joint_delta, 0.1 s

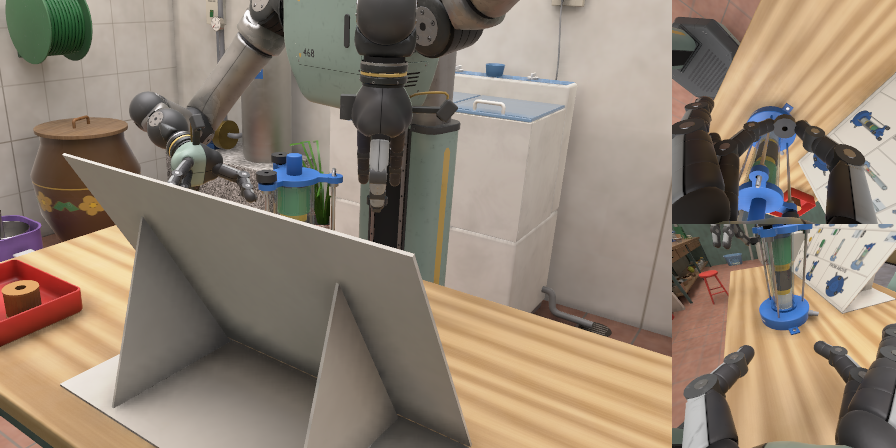R joints 24 28 -36 115 -58 -5 134, 432 93 93, 6 94 -34, 100 -6 0, 70, tips 0 -44 145, 23 103 129, 0 43 146, -23 102 129. L joints -10 120 11 128 -70 22 2, 384 402 173, 1 0 -100, 72 69 0, 20, tips 0 21 144, 23 -83 143, 0 -17 146, -23 -85 143. Torso joints 647. Camera 969 978 438, -62 -70 -35, -75 66 2

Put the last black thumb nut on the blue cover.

R500499499500500499500501t500499500i500500500m500500500r500500500 L561550509511494586617485t500489496i500503502m500518493r500496497
